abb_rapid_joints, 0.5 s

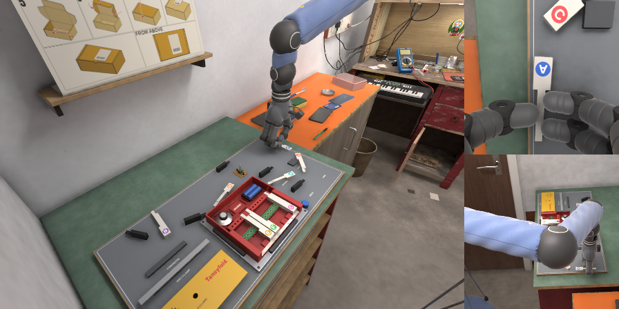R joints 102 57 -123 106 -67 1 76, 694 -432 27, -1 0 -100, 48 88 0, 2, tips 0 -14 158, 15 10 160, -15 10 159. Torso joints 703. Camera 629 293 524, 25 -75 -60, -96 -29 -4
MoveAbsJ [102.4,56.7,-123.2,106.1,-66.7,0.5,76.0], vmax, fine, tool0;
g_MoveTo 1.6;
Set_thumb [0.0,-13.8,158.2];
Set_index [15.2,10.3,159.6];
Set_middle [-15.2,10.4,159.5];
Set_torso [703.2];

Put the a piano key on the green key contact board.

MoveAbsJ [104.4,55.6,-121.1,108.8,-69.9,1.7,79.8], vmax, fine, tool0;
g_MoveTo 0.0;
Set_thumb [0.0,-11.3,156.6];
Set_index [15.2,8.5,158.8];
Set_middle [-15.2,8.4,158.7];
